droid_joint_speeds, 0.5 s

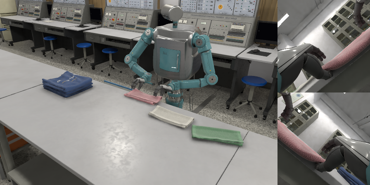R joints 33 34 -82 106 -65 -70 104, 489 -94 828, 81 8 -59, 59 6 81, 52, tips 15 13 124, 21 80 125, 4 80 125. L joints 10 27 -51 107 -77 -48 96, 488 110 827, 81 -7 -59, -58 5 -81, 52, tips 15 -13 124, 21 -79 125, 4 -80 126. Torso joints 284. Base. Camera 1815 969 1598, -72 -55 -42, -61 79 0

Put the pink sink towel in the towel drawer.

[-0.02, 0.00, -0.01, -0.02, -0.03, -0.01, 0.03, 0.62, 0.000, 0.012, 0.000, 0.000, -0.016, 0.000, 0.000, -0.016, 0.000, -0.02, 0.01, -0.01, -0.01, -0.04, -0.01, 0.04, 0.63, 0.000, -0.012, 0.000, 0.000, 0.016, 0.000, 0.000, 0.019, 0.000, 0.000, 0.000, 0.000, 0.000]
